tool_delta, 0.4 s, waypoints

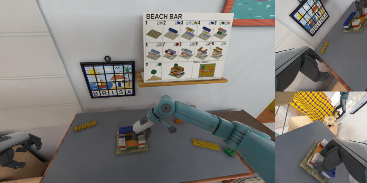R 16 471 283, 0 100 0, -99 0 -14, 19, tips 15 22 124, 15 66 125, 6 45 63. L -388 394 173, 0 100 0, -15 0 -99, 26, tips 15 -18 124, 15 -75 125, 7 -44 74. Base. Head -16 34. Camera 548, 0 56 83, 100 0 0

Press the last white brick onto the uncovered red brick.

R500500482499500499507t500496500i500508500m500499504 L500499499500500500501t500501500i500500500m500500500 B500499500 E500500
